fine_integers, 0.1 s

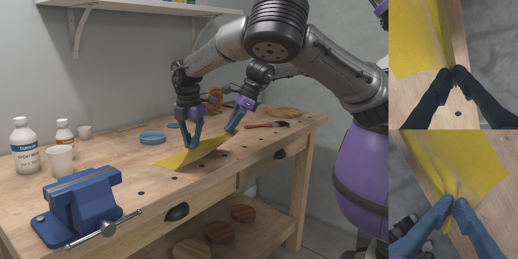R 467 241 985, 30 32 -90, 74 -68 1, 2. L 461 432 983, 1 -9 -100, -100 -5 0, 2. Camera -90 992 1273, 66 -69 -30, -72 -69 0
46735,24117,98489,-26541,-11697,-6153,157,46094,43223,98258,22348,-21239,1013,191

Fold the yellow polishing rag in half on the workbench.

45504,23221,102884,-26555,-11567,-6281,81,45023,42334,102658,22191,-21287,983,186
